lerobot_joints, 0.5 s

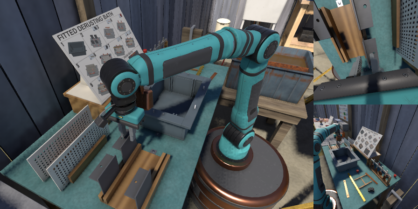R joints -62 8 84 0 88 145, 384 595 143, 0 0 -100, 99 11 0, 25. Base. Camera 84 910 639, 39 -65 -65, -86 -52 0
{"j1.pos": -61.5, "j2.pos": 7.8, "j3.pos": 84.1, "j4.pos": -0.2, "j5.pos": 88.2, "j6.pos": 144.9, "grip.pos": 22, "forward.pos": 0.0, "left.pos": 0.0, "turn_left.pos": 0.0}

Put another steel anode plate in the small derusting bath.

{"j1.pos": -61.5, "j2.pos": 7.8, "j3.pos": 85.7, "j4.pos": -0.2, "j5.pos": 86.6, "j6.pos": 144.9, "grip.pos": 22, "forward.pos": 0.0, "left.pos": 0.0, "turn_left.pos": 0.0}
